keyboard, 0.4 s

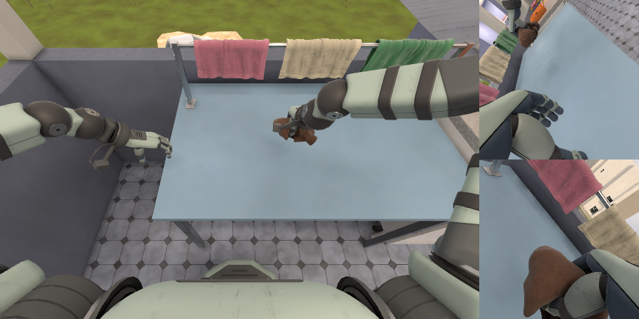R 162 488 425, -1 100 4, 2 -4 100, 9, tips 12 23 105, 17 45 105, 2 43 106, -11 39 102. L -253 515 335, 0 100 0, -94 0 -35, 56, tips 12 -5 104, 18 -74 105, 3 -73 105, -11 -74 102. Base. Head 0 57. Camera 1477, 0 84 54, 100 0 0

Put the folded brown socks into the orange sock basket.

R> d23 r1 w6 x9
